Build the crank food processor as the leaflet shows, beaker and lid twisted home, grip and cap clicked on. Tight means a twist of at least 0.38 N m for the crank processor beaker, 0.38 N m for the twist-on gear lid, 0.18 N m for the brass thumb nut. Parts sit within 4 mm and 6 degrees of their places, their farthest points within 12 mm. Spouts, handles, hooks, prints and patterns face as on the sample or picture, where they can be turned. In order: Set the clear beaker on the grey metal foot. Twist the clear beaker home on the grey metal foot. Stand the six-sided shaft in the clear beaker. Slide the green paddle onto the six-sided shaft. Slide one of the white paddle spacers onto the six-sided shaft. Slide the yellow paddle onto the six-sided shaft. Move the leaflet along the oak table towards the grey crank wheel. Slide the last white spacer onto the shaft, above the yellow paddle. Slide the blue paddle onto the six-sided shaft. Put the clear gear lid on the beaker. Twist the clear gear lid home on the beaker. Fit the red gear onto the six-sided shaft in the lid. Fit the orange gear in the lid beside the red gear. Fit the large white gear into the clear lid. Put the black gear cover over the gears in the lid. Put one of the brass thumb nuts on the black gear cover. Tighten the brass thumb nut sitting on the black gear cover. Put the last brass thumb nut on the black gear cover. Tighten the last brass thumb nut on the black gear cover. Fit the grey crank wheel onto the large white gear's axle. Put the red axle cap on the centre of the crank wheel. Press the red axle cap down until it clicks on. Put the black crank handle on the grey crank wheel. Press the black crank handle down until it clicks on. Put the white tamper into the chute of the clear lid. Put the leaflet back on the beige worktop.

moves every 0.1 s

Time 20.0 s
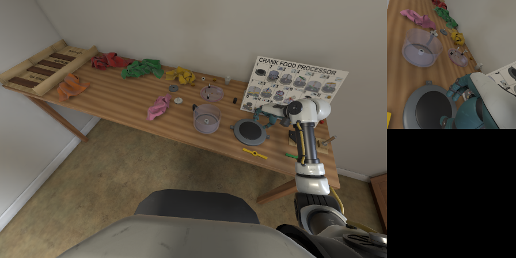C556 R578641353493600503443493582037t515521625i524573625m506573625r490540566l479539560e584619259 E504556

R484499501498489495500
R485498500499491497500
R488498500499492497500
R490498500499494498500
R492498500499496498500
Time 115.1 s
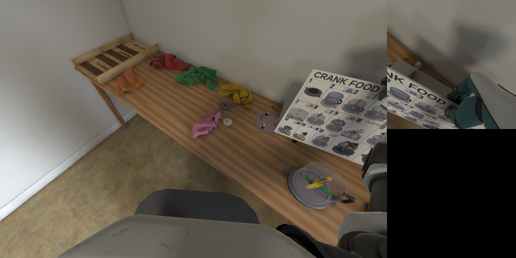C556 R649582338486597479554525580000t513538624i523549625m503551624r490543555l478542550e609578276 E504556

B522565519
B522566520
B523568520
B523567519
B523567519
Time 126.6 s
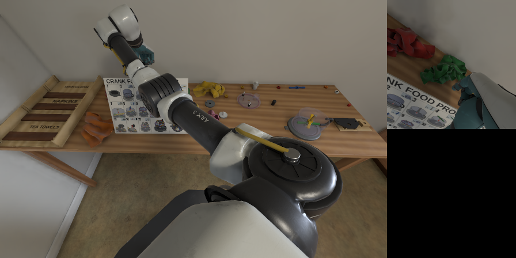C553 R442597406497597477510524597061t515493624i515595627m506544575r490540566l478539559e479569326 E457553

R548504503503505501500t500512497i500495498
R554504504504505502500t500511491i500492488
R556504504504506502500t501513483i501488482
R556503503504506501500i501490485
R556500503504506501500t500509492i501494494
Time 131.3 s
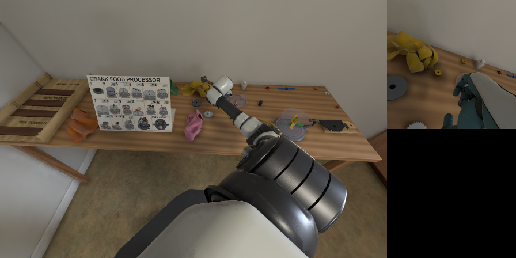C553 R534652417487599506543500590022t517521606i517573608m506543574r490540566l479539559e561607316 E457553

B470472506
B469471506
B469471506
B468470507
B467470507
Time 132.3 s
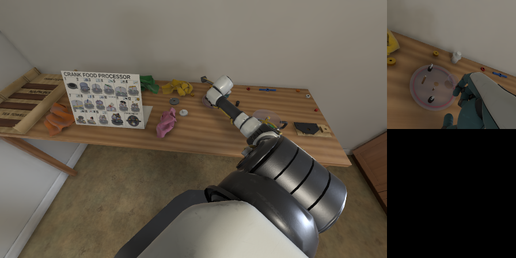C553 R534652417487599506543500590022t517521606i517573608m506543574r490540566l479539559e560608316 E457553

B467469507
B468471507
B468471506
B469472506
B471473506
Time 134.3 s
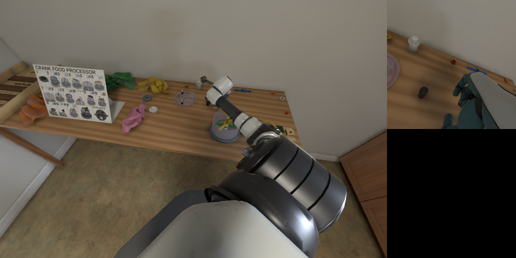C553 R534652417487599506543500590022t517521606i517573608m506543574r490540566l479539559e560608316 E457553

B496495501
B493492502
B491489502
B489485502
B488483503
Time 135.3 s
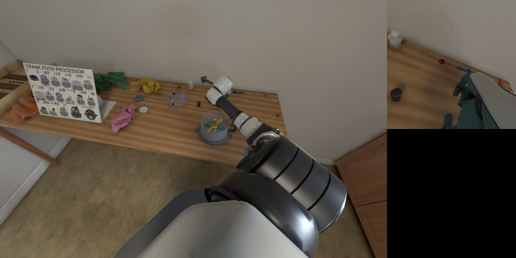C553 R534652417487599506543500590022t517521606i517573608m506543574r490540566l479539559e561607316 E457553

B478471505
B477469506
B476467506
B475467506
B475466506
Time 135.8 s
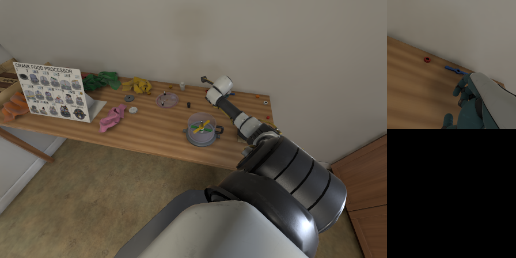C553 R534652417487599506543500590022t517521606i517573608m506543574r490540566l479539559e561608316 E457553

B475466506
B474465506
B474465506
B474465506
B474465506
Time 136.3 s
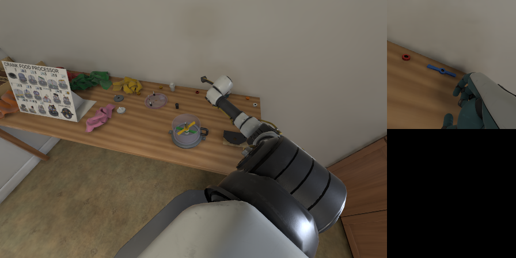C553 R534652417487599506543500590022t517521606i517573608m506543574r490540566l479539559e561608316 E457553

B475466506
B476467506
B476468506
B477469505
B479471505
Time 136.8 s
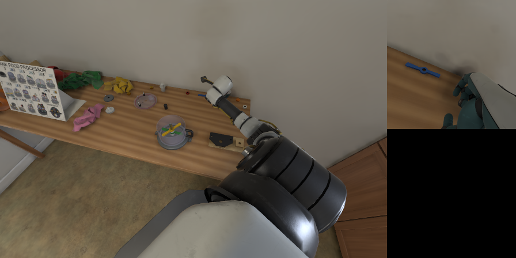C553 R534652417487599506543500590022t517521606i517573608m506543574r490540566l479539559e562608316 E457553

B480473505
B481475505
B483477504
B484479503
B486482503
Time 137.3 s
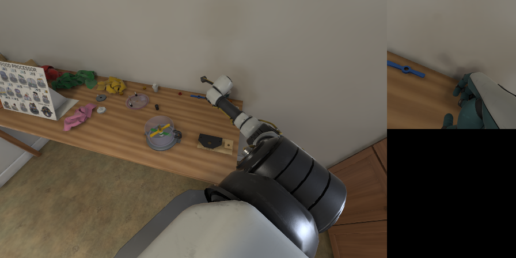C553 R534652417487599506543500590022t517521606i517573608m506543574r490540566l479539559e560608316 E457553

B488484503
B490486503
B493490502
B495493501
B497495500
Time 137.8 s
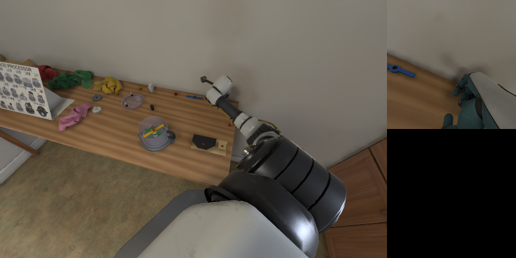C553 R534652417487599506543500590022t517521606i517573608m506543574r490540566l479539559e560608316 E457553

R498498499
hold
B499500501
B498498501
B498497501
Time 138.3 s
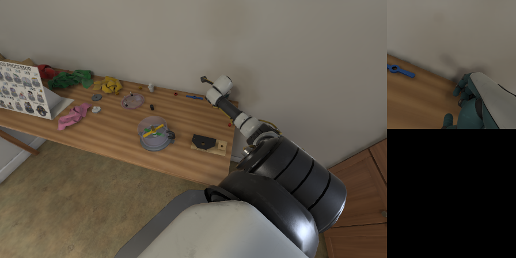C553 R534652417487599506543500590022t517521606i517573608m506543574r490540566l479539559e561608316 E457553

B497497500
B497496500
B497495501
B496495501
B495494501
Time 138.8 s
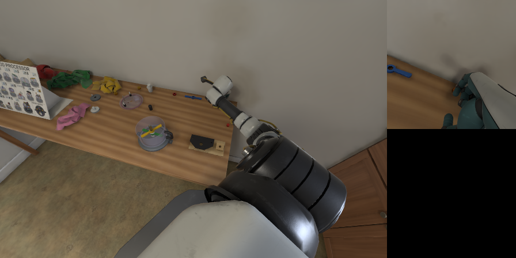C553 R534652417487599506543500590022t517521606i517573608m506543574r490540566l479539559e561608316 E457553

B495494501
B495493501
B495493501
B494492502
B494492502
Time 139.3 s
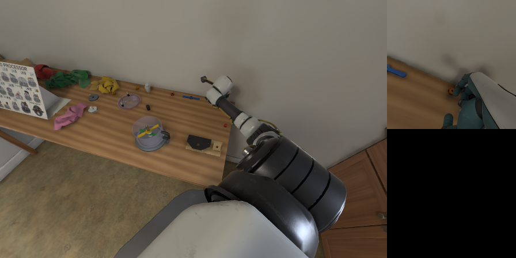C553 R534652417487599506543500590022t517521606i517573608m506543574r490540566l479539559e561608316 E457553

B494492501
B494492501
B494491502
B493491502
B493491501
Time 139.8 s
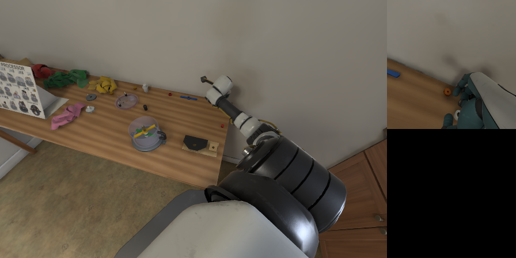C553 R534652417487599506543500590022t517521606i517573608m506543574r490540566l479539559e561608316 E457553

B494491501
B494492502
B494492502
B494492501
B494492501
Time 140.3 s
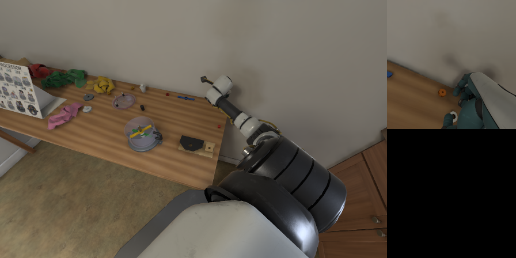C553 R534652417487599506543500590022t517521606i517573608m506543574r490540566l479539559e561608316 E457553

B495493501
B495494501
B495494501
B496494501
B497495501
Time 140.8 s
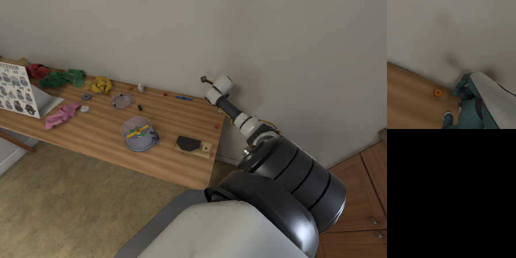C553 R534652417487599506543500590022t517521606i517573608m506543574r490540566l479539559e560608316 E457553

B497496501
B497496501
B497496501
hold
B499499500
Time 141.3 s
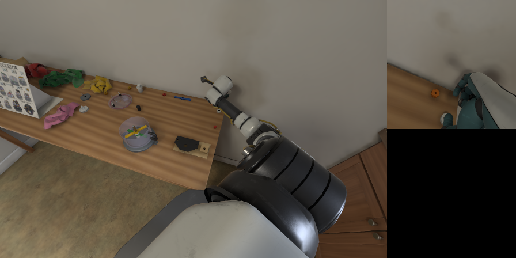C553 R534652417487599506543500590022t517521606i517573608m506543574r490540566l479539559e560608316 E457553

hold
hold
hold
hold
hold
hold
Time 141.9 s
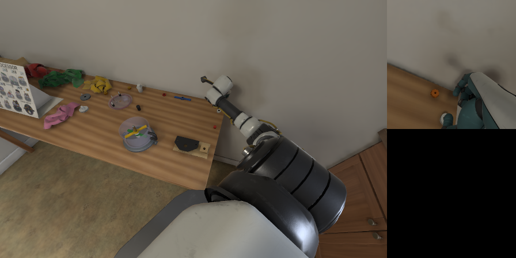C553 R534652417487599506543500590022t517521606i517573608m506543574r490540566l479539559e561608316 E457553

hold
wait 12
R505511496
R510524493
R513530492
R511525493500499500500
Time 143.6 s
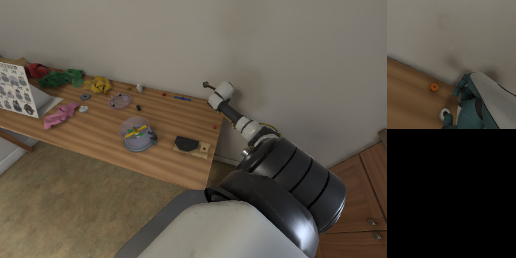C553 R537660415487599506543500590022t517521606i517573608m506543574r490540566l479539559e562609313 E457553

R507515495
hold
hold
hold
hold
R500510500500500499500
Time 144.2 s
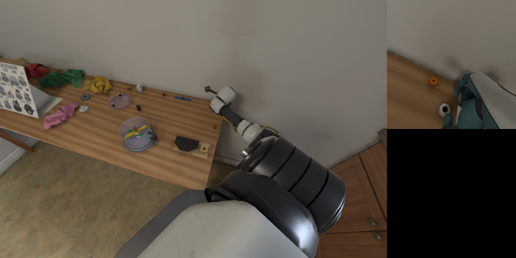C553 R539664414487599505542501591022t517521606i517573608m506543574r490540566l479539559e562610312 E457553

R500521500
R499526499
R498520499
R499512499
hold
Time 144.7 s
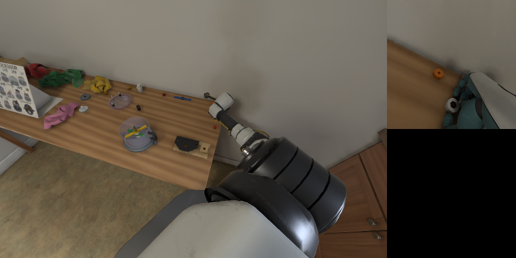C553 R539675415488599505542500591022t517521606i517573608m506543574r490540566l479539559e556614311 E457553

hold
hold
Rt500505500i500495500
hold
Ri500495500
Ri500495500
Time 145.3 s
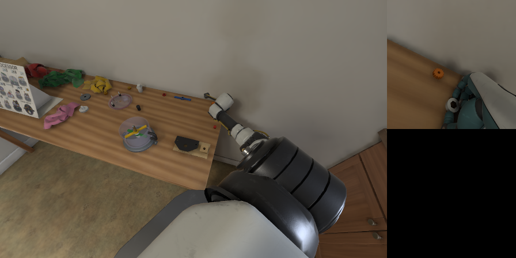C553 R539675415488599505542500591015t517526606i517568608m506543574r490540566l479539559e555614312 E457553

Rt500501500i500495500
Rt501502500i501495500
Rt500499500i500499500
Rt500501499i500498499m500500499r500500499
Rt500503499i501497498m500500497r500500497l500500497
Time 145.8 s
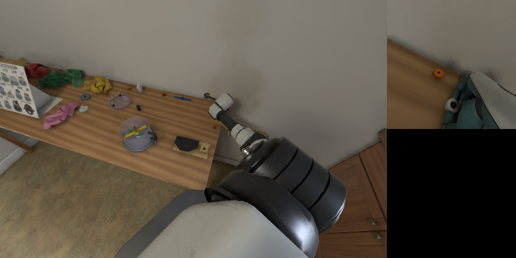C553 R539675415488599505542500591013t517526606i518564608m506543574r490540566l479539559e555614312 E457553

hold
Rt500504499i500496499m500500497r500500497
Ri500495499m500500497r500500497l501501498
Rm500500497l501501498
Ri501495498m500500497r500500497l500501498
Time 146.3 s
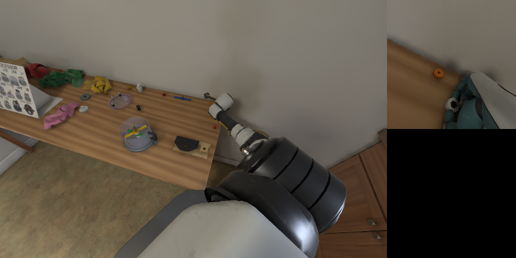C553 R539675415488599505542500591011t517528606i517565608m506544569r490540561l479540555e555614312 E457553

hold
Rm500500497r500501498l500500498
hold
R496492497500499500500
R491480495500497500500m500501499r499501499l500501499
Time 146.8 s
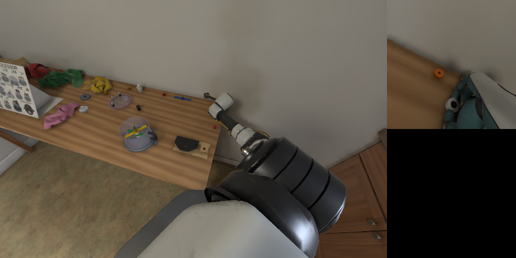C553 R538673414488599505541500591011t517528606i518565608m506544565r491541558l479540553e556614311 E457553

R481473491501492500500
R470478485501486500500
R460484480500482500500
R456487479499481500500
R455488479499481500500
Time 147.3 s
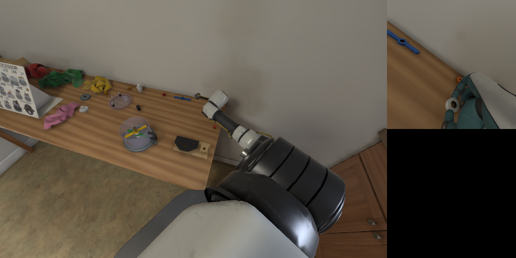C553 R521664406487599502516500599011t517528606i518565608m506545564r490542558l478541552e560614308 E457553

R455488480500481500500
R455488480500481500500
R455488479500481500500
R455488479500481500500
R457488479500481500500
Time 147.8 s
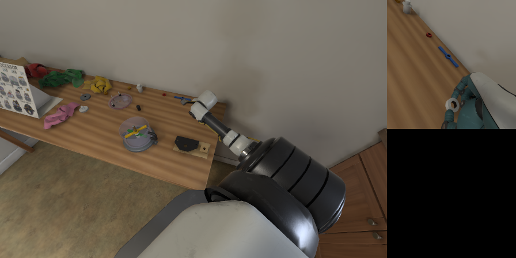C553 R499659395487599498482500598011t517528606i518565608m506545564r490542558l478541552e554619305 E457553

R456487480500481500500
R455487479500481500500
R455488479499481500500
R456489479499481500500
R456488480500481501500
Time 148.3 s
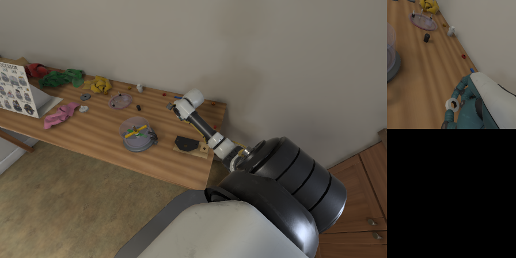C553 R476653385489599494450500587011t517528606i518565608m506545564r490542558l478541552e540624303 E457553

R456487479500481501500
R456487479500481500500
R456488479500481500500
R456489479500481500500
R456488479500481500500
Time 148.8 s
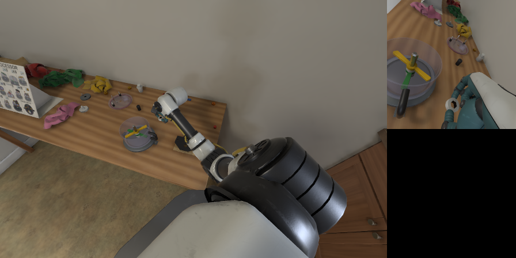C553 R454648374492599490424500565011t517528606i518565608m506545564r490542558l478541552e521625301 E457553

R456487479500481500500
R456488478500481500500
R456488478500482500500
R456488479500482500500
R461490481500483500500
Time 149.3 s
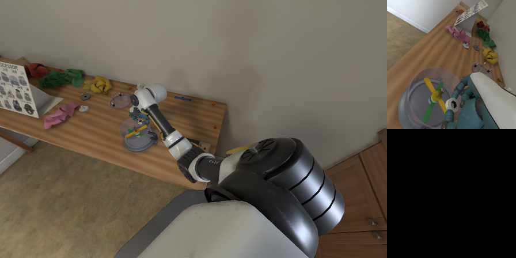C553 R432643364496599488407500536011t517528606i518565608m506545564r490542558l478541552e500620300 E457553

R469496484500486500500
R481500489500492501500
R491500494500496501500
hold
hold
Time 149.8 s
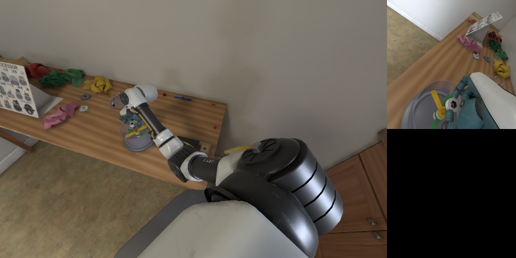C553 R425643360496599488403500526011t517528606i518565608m506545564r490542558l478541552e493617300 E457553

hold
hold
R500499499
R501499499
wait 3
R500499499502501499500
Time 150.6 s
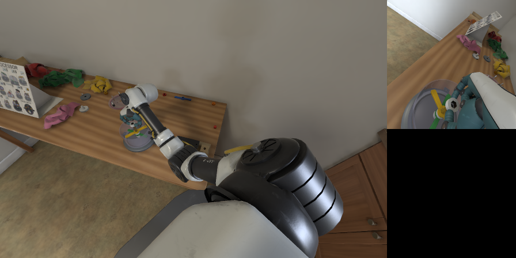C553 R425643360496599488403500526011t517528606i518565608m506545564r490542558l478541552e493617300 E457553

R500501499505501499500
R499502499507501499500
R499501499506501499500
R499501500
R499501501
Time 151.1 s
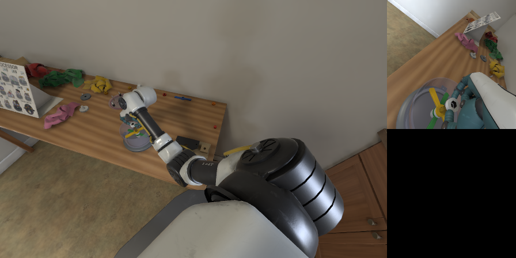C553 R425645361498600496404499528011t517528606i518565608m506545564r490542558l478541552e492618296 E457553

R499502501
hold
R500500500
R500500500
R499501500
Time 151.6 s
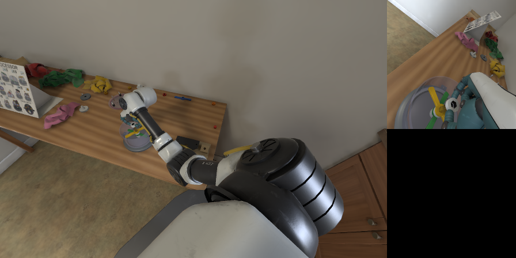C553 R424646362498600496404499528011t517528606i518565608m506545564r490542558l478541552e492618297 E457553

hold
R499500499
R500501498
R501502498
R501503498
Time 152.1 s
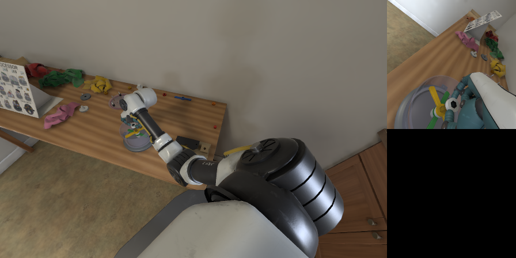C553 R424647362498600496404499528011t517528606i518565608m506545564r490542558l478541552e493618297 E457553

R500502499
hold
hold
hold
R500505498
R500511498
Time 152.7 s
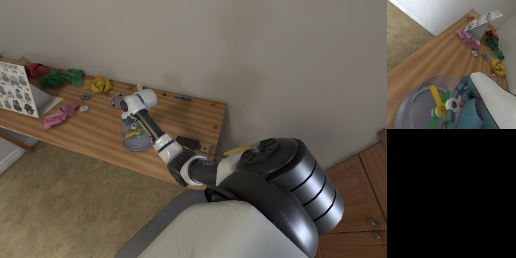C553 R424650362498600496404499528011t517528606i518565608m506545564r490542558l478541552e493619297 E457553

R500515498
R500514499
R500513499
R501512498
R501508498
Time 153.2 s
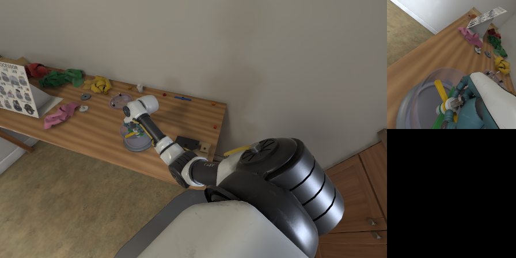C553 R424657362498600495404499528011t518528606i518565608m506545564r490542558l478541552e494620296 E457553

Rt498500499m500500501
Rt498501499m500500502r500500501l500499501
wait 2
Rt499502499r500501499l501501500
Rm500500499
R500499499t499501500i500497499m500500499
R500498499t500499500i500499500m500500501r500499501l500499500
